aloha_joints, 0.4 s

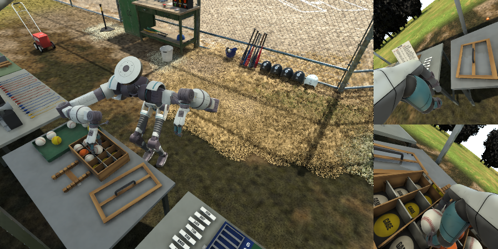R joints 117 39 -70 123 -126 95 -109, 693 -41 101, 0 0 -100, 100 8 0, 43, tips 21 14 153, 21 100 154, 9 55 79. L joints 150 95 -71 111 88 -96 22, 535 594 340, 0 1 -100, -99 -13 0, 15, tips 21 -40 154, 34 -75 155, 9 -75 155. Torso joints 259. Base. Camera 1503 1027 1355, -69 -27 -67, -35 94 -1
[2.619, 1.653, -1.237, 1.942, 1.539, -1.678, 0.389, 0.12, 0.021, -0.040, 0.154, 0.034, -0.075, 0.155, 0.009, -0.075, 0.155, 2.039, 0.688, -1.228, 2.154, -2.192, 1.660, -1.894, 0.36, 0.021, 0.014, 0.153, 0.021, 0.100, 0.154, 0.009, 0.055, 0.079, 0.259, 0.000, 0.000, 0.000]

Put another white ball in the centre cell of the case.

[2.618, 1.653, -1.237, 1.942, 1.539, -1.678, 0.389, 0.12, 0.021, -0.040, 0.154, 0.034, -0.075, 0.155, 0.009, -0.075, 0.155, 2.025, 0.693, -1.236, 2.155, -2.209, 1.646, -1.894, 0.23, 0.022, 0.027, 0.152, 0.022, 0.088, 0.154, 0.009, 0.055, 0.079, 0.259, 0.000, 0.000, 0.000]
